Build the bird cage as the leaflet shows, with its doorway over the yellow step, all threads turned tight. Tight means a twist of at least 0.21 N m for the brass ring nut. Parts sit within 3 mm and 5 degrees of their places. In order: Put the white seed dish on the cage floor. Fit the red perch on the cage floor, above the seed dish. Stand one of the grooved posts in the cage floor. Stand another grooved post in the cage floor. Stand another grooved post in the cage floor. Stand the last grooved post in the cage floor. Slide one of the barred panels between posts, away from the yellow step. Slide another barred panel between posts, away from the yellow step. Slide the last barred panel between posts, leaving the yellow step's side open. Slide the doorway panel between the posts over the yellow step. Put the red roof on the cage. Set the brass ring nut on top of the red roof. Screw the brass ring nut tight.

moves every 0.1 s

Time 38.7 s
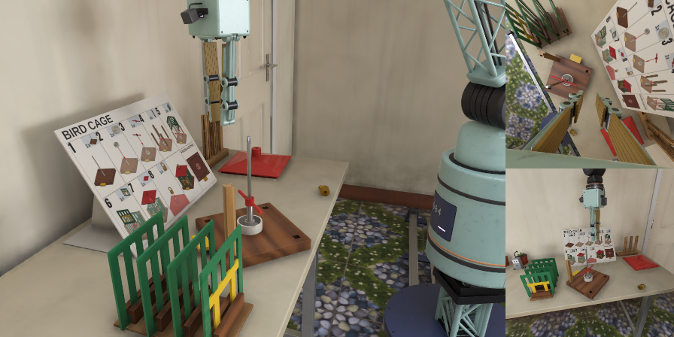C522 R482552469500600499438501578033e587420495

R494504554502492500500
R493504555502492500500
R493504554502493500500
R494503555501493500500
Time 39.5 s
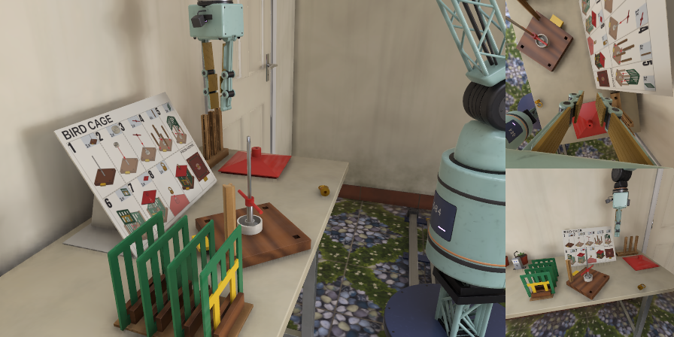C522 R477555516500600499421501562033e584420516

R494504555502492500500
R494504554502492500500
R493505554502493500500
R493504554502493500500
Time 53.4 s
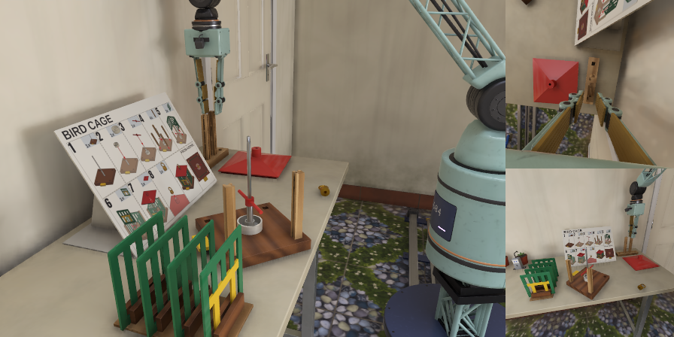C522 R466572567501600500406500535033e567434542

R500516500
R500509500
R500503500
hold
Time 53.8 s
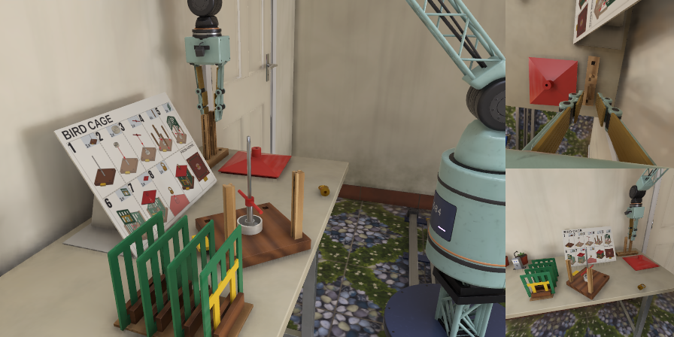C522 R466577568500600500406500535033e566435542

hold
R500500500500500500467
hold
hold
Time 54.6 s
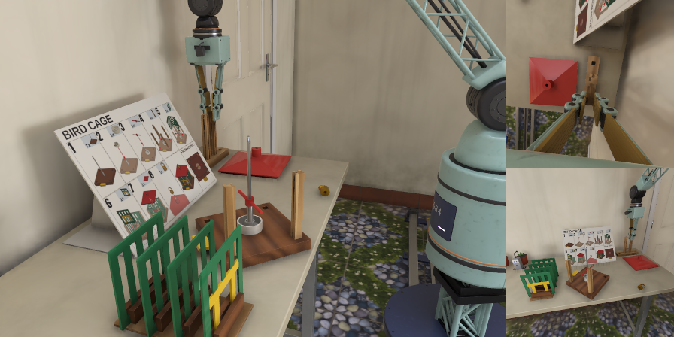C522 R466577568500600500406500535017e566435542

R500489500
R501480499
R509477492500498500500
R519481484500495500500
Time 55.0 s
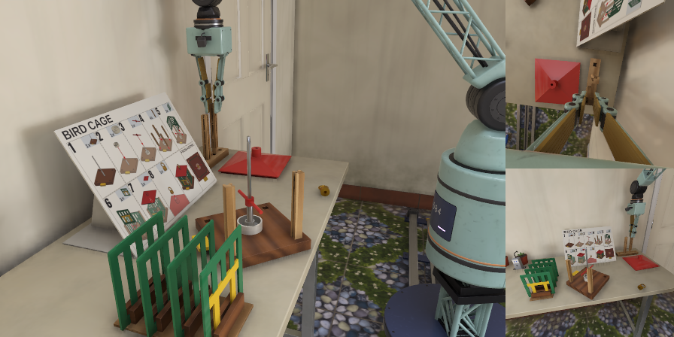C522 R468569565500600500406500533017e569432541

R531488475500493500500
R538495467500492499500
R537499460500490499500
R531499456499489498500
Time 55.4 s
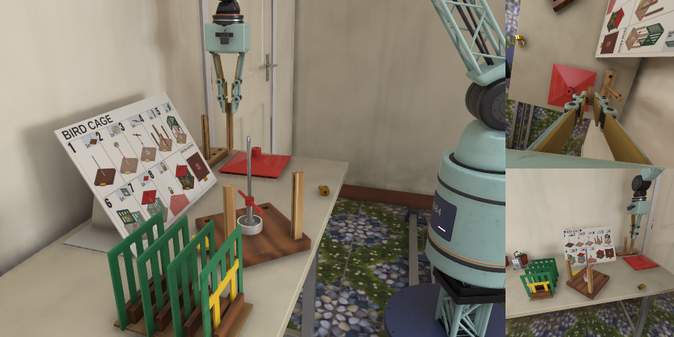C522 R483567550498600501402498520017e582422533

R521499451499489498500
R512500447499489498500
R503499445499490498500
R497499445498490498500
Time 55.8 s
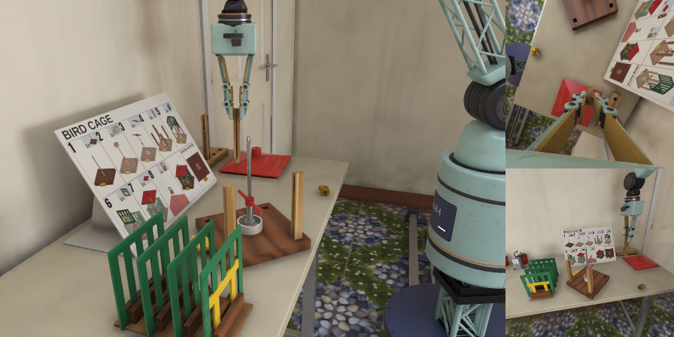C522 R488567531499600502400499507017e587418522

R493500444498490499500
R490500445498490499500
R489499445498490500500
R488500445498491500500
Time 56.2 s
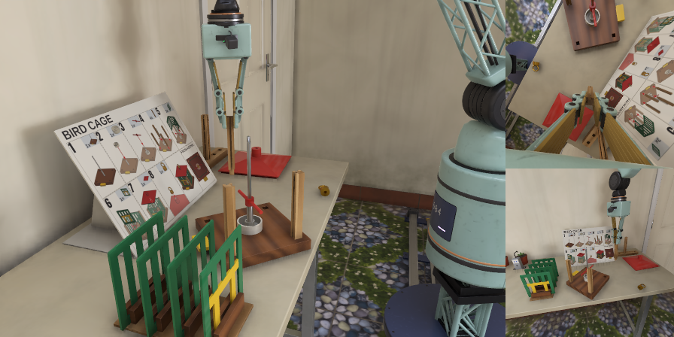C522 R483566504501600502401501490017e584420511

R488499444498491500500
R488500445498490500500
R488499445498490500500
R488499445498491501500
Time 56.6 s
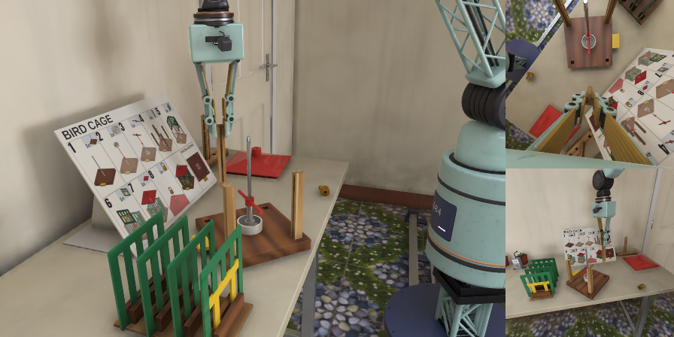C522 R479566480501600502403501476017e580423500

R488500445498491501500
R489500446498490501500
R489500449498491500500
R490502455498492500500
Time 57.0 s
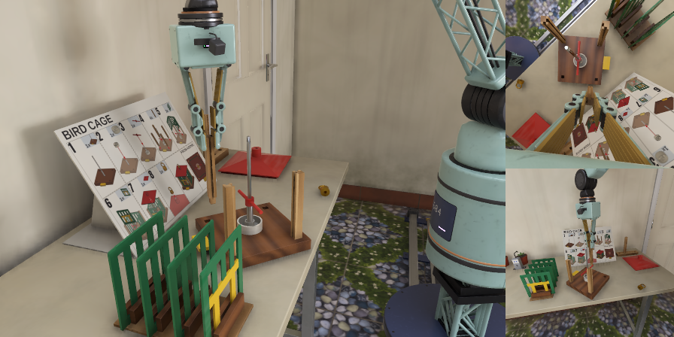C522 R474566458501600501407501463017e575428489

R493507469498495501500
R496511483498497501500
R497509493
R498504497
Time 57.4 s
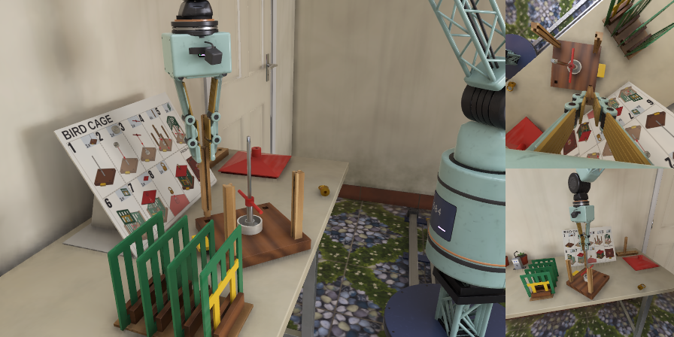C522 R472569451500600500409501459017e572432484

hold
hold
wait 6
R501503501
R501506501
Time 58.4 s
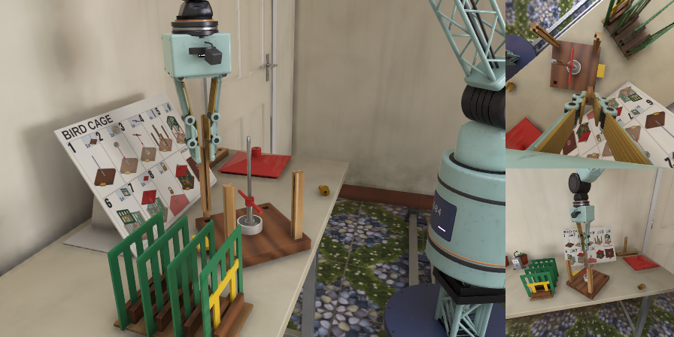C522 R472569451500600500409500459017e572432484

R501507501
R501507500
R500507500
R500507500
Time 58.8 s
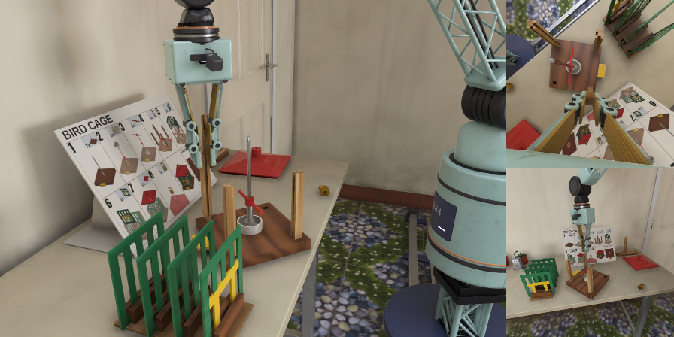C522 R473573451500600500409500459017e571432484

R500507500
R500508499501499500500
R500508499
R500507499
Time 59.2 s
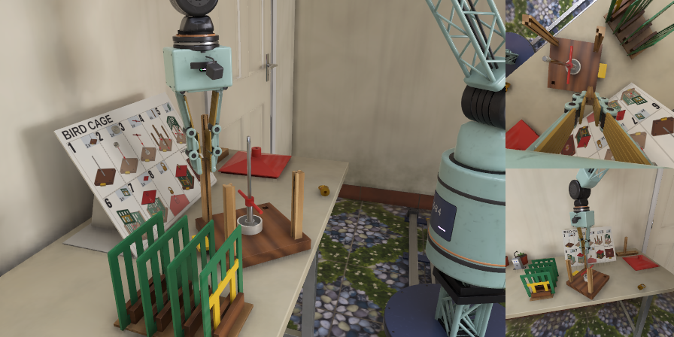C522 R472576451500600501409501458017e570434483

R500504500
hold
hold
R500503500500500500516
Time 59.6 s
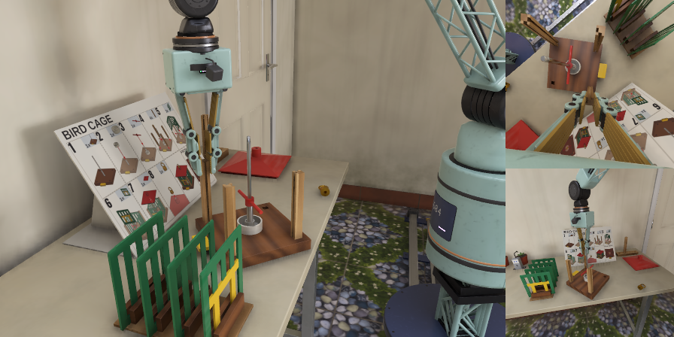C522 R472576451500600501409501458017e570434483

hold
hold
hold
hold
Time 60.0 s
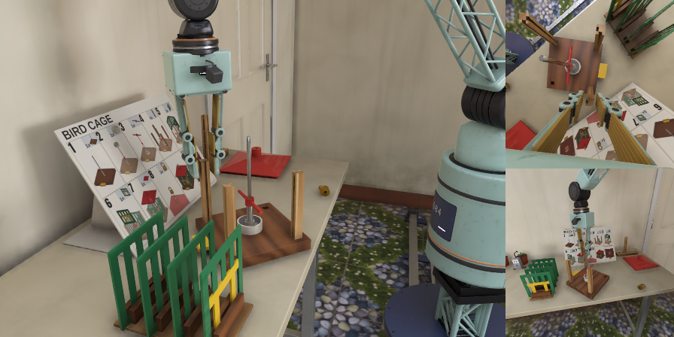C522 R472577451501600501409501458033e569434483

hold
R500493500
R500482500
R500470501500501500500
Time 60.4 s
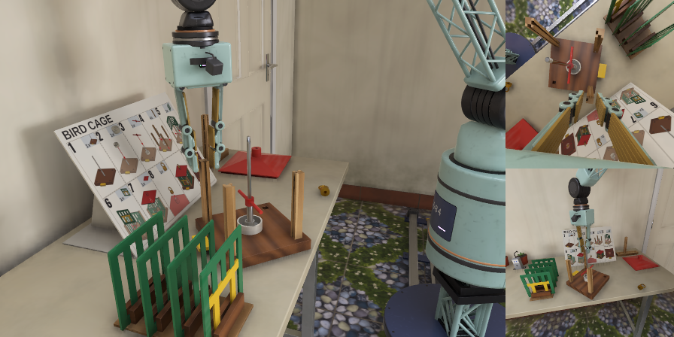C522 R472572451500600501409500458033e571433483

R499463504
R498463515500503499500
R497469531500507499500
R495481545500510499500
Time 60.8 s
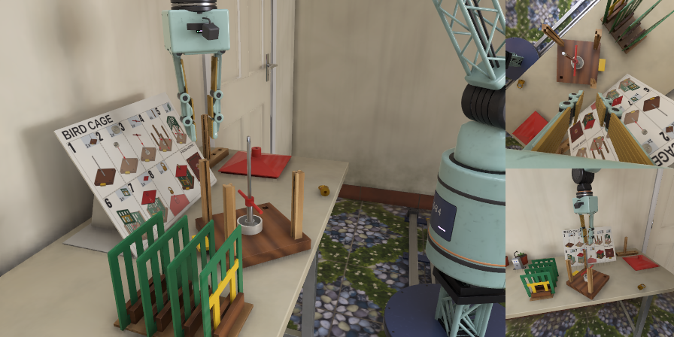C522 R472557460500600500406500465033e576428488

R494493551500511500500
R493501553500511500500
R493503554501511500500
R493503555501512500500
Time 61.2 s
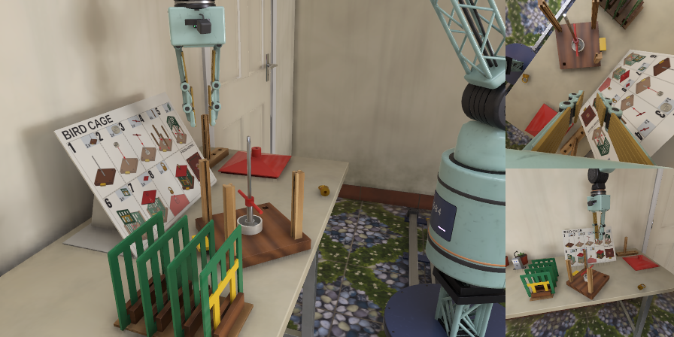C522 R469557483500600499402500482033e576426500

R494502554501512500500
R494502554501511500500
R494503554502511500500
R494502554502512500500
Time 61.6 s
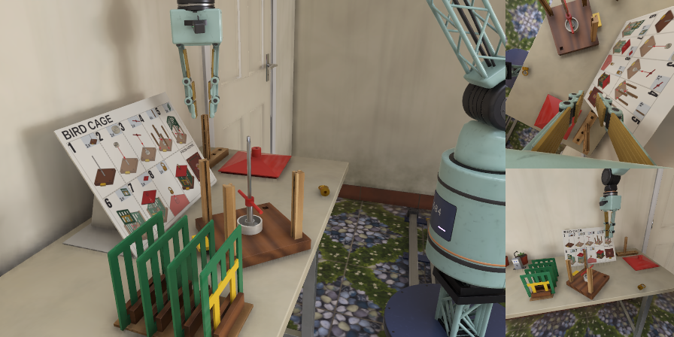C522 R466558507501600499400501499033e574426511

R494502554502512500500
R493502554502511500500
R493503554501511500500
R494502554501512500500
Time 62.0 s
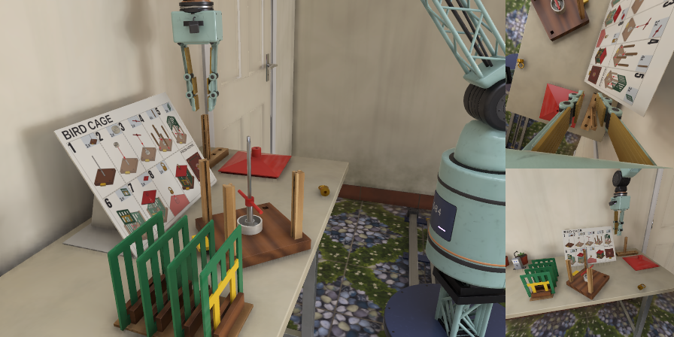C522 R464559530501600499401501517033e572428522

R494502554502512501500
R494503551502511501500
R495504547502510500500
R495506537502508500500
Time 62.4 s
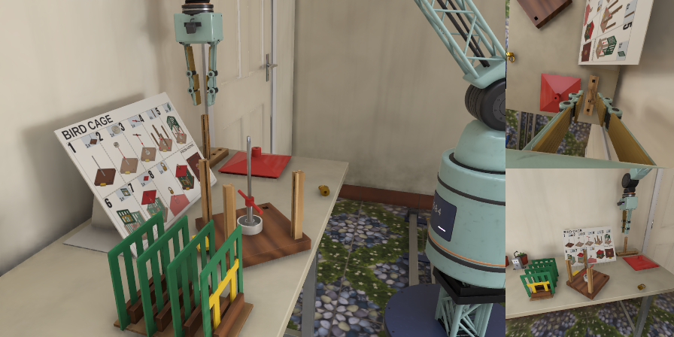C522 R462560552501600499405501533033e569431533

R497510523502505501500
R499511510
R500507504
R500502501501500500500
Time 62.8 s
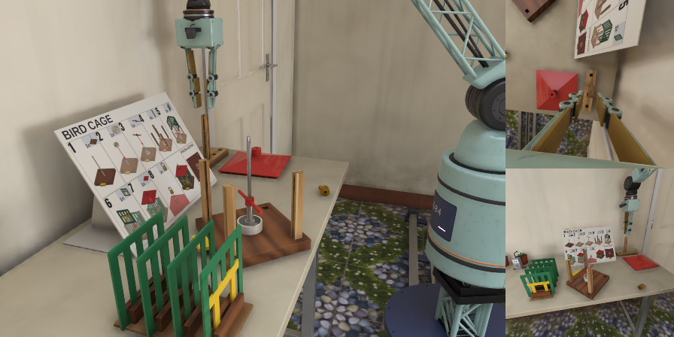C522 R461564556500600500406500535033e568433536

hold
hold
R500508500
R499517500
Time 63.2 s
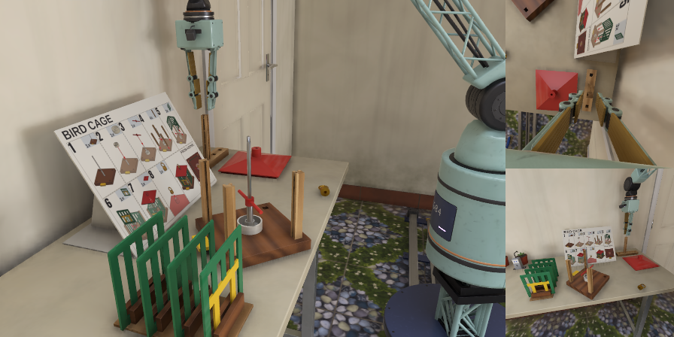C522 R461566556500600500406500535033e567433536

R499523500
R500521500
R501519500
R501517500
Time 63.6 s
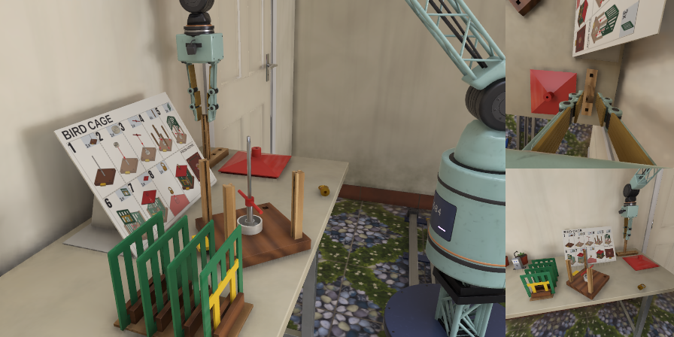C522 R461575556501600500406500535033e564436537

R500510500
hold
hold
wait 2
R500500500500499500467
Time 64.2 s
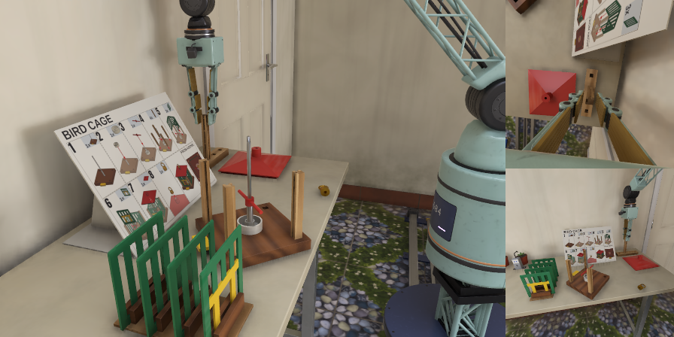C522 R461577556500600500406500535033e563436537

hold
R500500500500500500500
hold
hold
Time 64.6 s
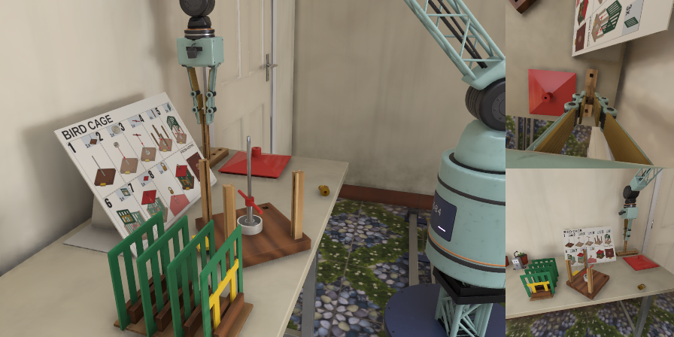C522 R461577556500600500406500535017e563436537

hold
R500494500
R500484500
R502474497500501500500
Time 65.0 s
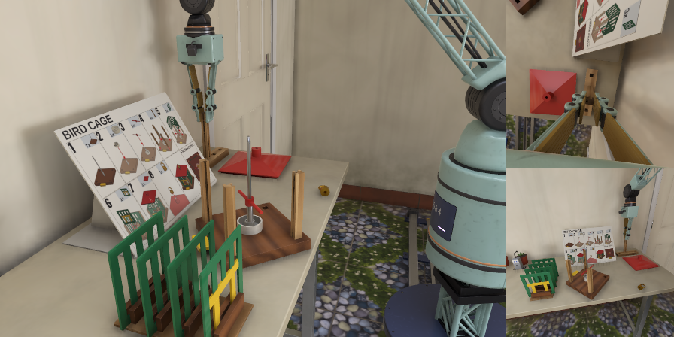C522 R461574556500600500406500535017e564435536

R505470490500503500500
R511475478500505500500
R519486463500509499500
R523497453500511499500
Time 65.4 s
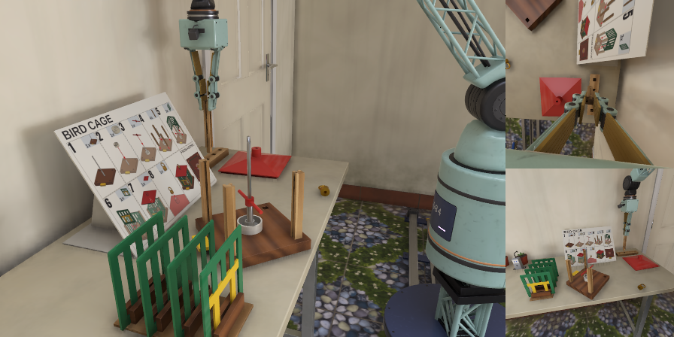C522 R466564547499600500410499543017e572429531

R525500450500512499500
R525501451499512499500
R526501451498512499500
R526501451498512499500
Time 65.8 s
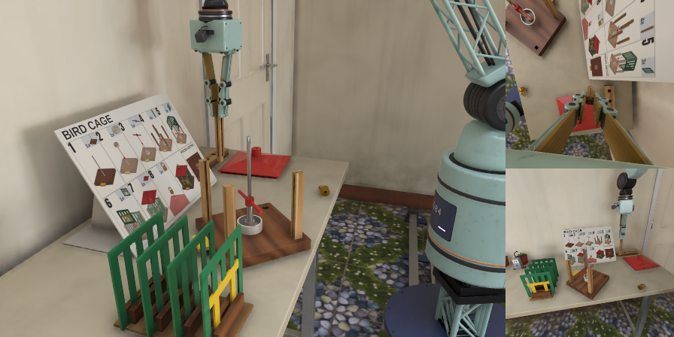C522 R477564525499600501419498559017e580422520

R526500451498513499500
R525501451498513499500
R525501450498512499500
R525501450499512499500
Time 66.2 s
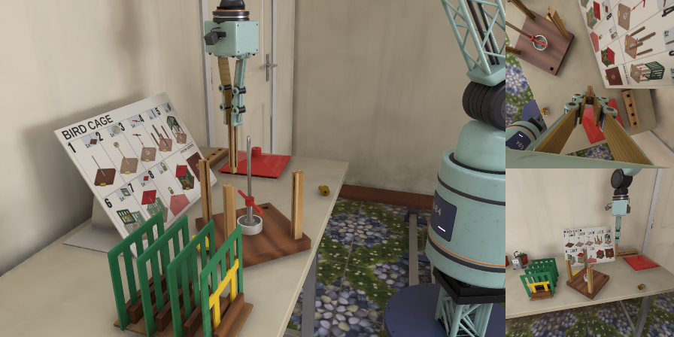C522 R488565504499600501432498573017e588417511

R525501451499512498500
R525501451498512499500
R525501451498512499500
R525501452498512499500
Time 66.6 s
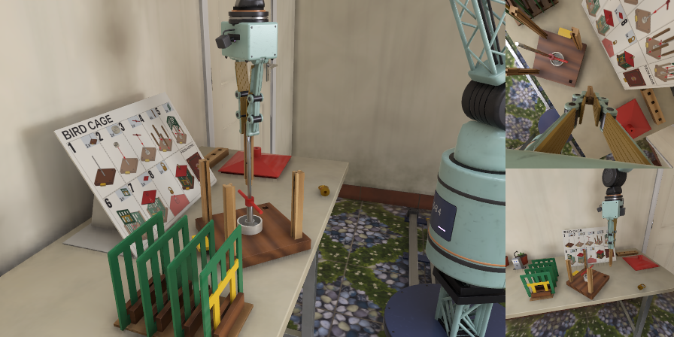C522 R499565482499600502446498584017e595414501

R522502455498511499500
R518505465498509499500
R510510478498505499500
R504511489498503498500
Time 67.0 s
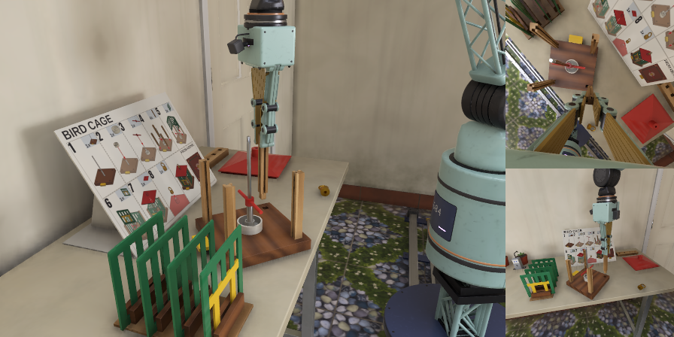C522 R506567467499600502458498591017e598414495

R502507496
R501502499
hold
hold
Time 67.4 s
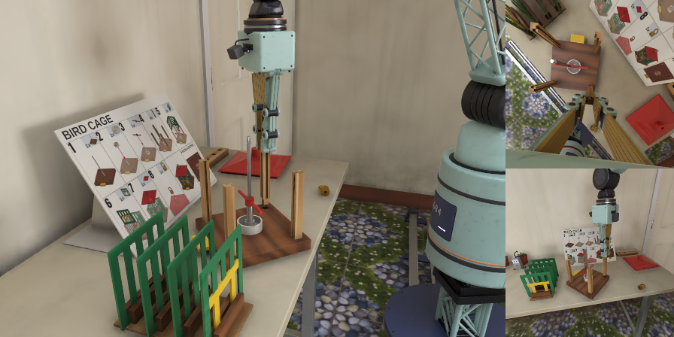C522 R507569466500600500459500591017e597414494

hold
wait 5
R500503501
R500505501
R500507500
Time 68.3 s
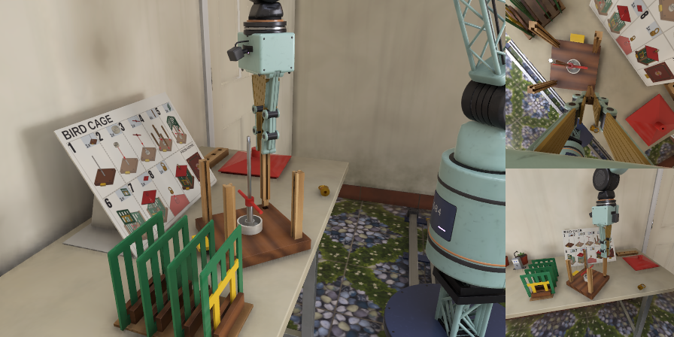C522 R507570466501600500459500591017e596415494

R500506500
R500507500500500501500
R500507500
R500507500
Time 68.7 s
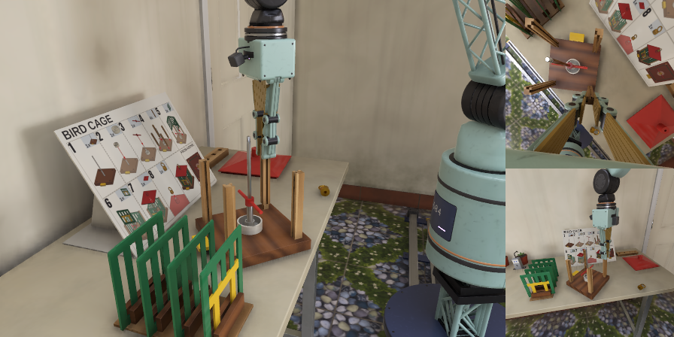C522 R507573466500600500459500591017e595415494

R500507500
R500508500
R500507500
R500504501
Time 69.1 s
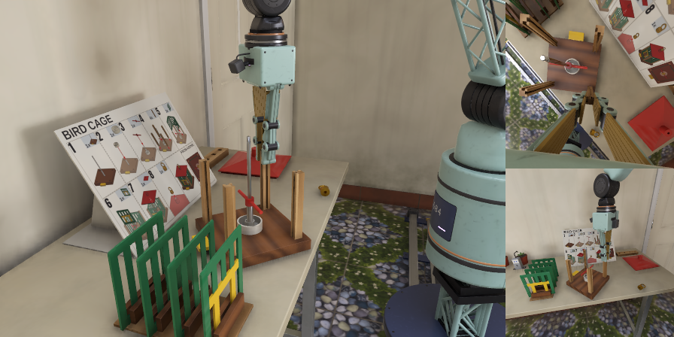C522 R507576466500600500459500591017e594416493

hold
hold
R500502500
R500502500500500500516
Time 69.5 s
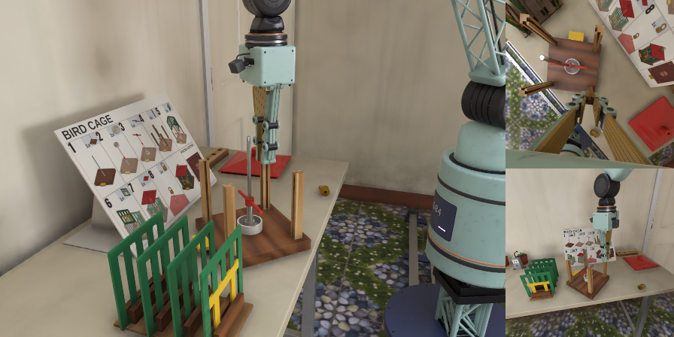C522 R507576466500600500459500591017e594416493

hold
hold
hold
R500497500
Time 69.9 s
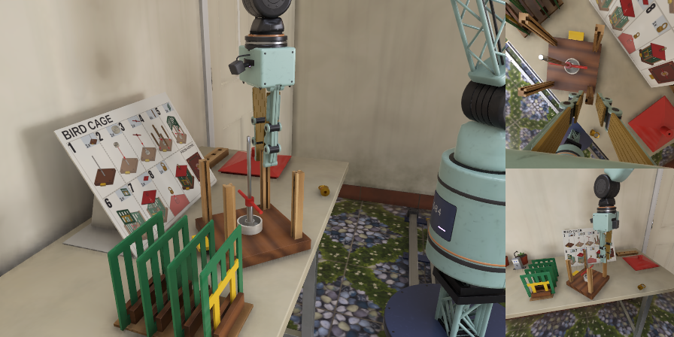C522 R507577466500600500459500591033e594416493

R500488500
R500476499
R496465497500498499500
R489460492500496499500
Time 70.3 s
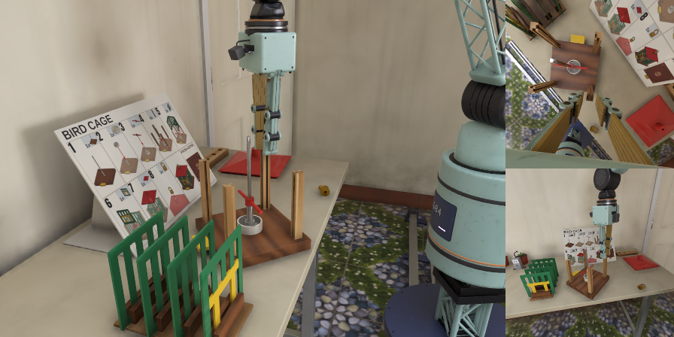C522 R506567466499600500458500591033e598414495

R480458486500493499500
R474459479500489500500
R470465471500487500500
R472472464500486500500
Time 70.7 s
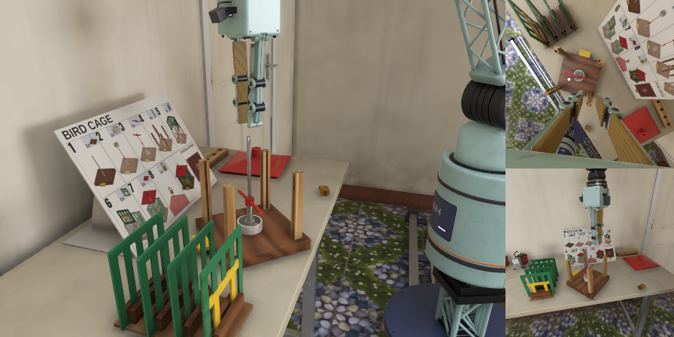C522 R498552459500600500447500585033e597415492

R475485456500486500500
R480497449500486500500
R484507446500486500500
R487513446499487501500
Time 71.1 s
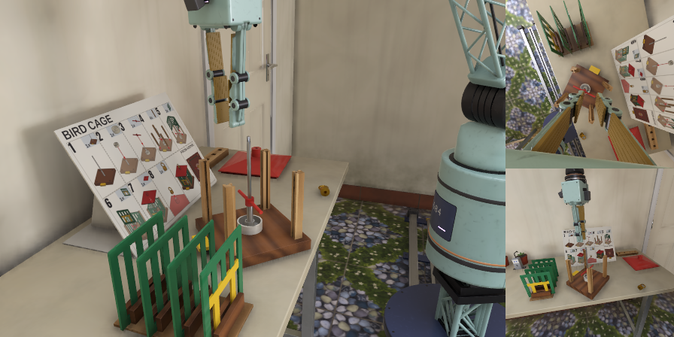C522 R487546437501600501429500570033e588422481

R489518446499488501500
R491520446499488501500
R492521446498488501500
R492520447498488501500
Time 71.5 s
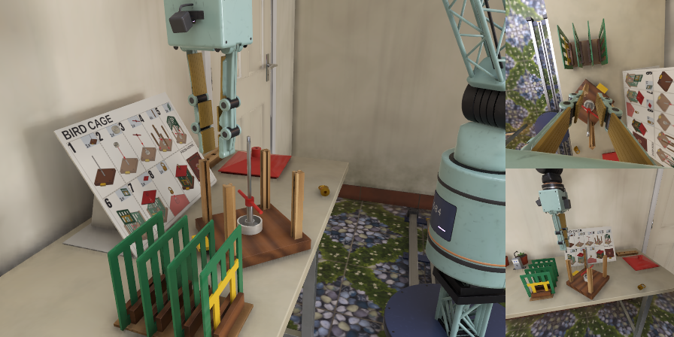C522 R483553417501600502419500558033e580432467

R491520447498488501500
R491521447498488501500
R493520451498489501500
R494519456498491501500
